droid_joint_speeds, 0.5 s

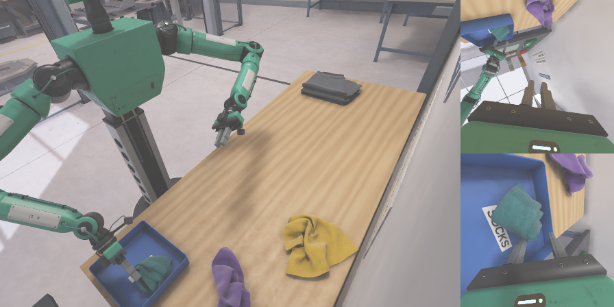R joints 33 72 -69 106 16 -34 159, 576 -437 872, 70 2 -71, 71 1 70, 49. L joints 63 47 -86 112 -155 1 -168, 580 10 1099, 40 -91 -13, 82 30 49, 15. Torso joints 750. Base. Camera 1081 -445 1646, -53 52 -67, 76 64 -10

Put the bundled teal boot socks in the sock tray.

[0.46, 0.09, -0.16, 0.09, 1.14, -0.40, -0.97, 0.56, 0.00, 0.00, 0.00, 0.00, 0.00, 0.00, 0.00, 0.86, 0.000, 0.000, 0.000, 0.000]
